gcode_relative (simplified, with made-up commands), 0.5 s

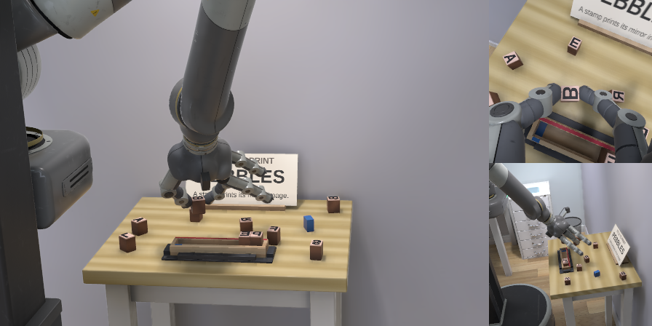R 503 -169 89, 60 19 -78, 35 -94 4, 19, tips 0 -23 176, 30 126 155, 0 19 179, -30 126 155. Camera -920 -499 587, 95 16 -29, 16 -99 -3

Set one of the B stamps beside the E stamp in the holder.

G91 G1 X-30.1 Y-37.9 Z-0.2 A0.1 B-0.2 C32.2 S4.6
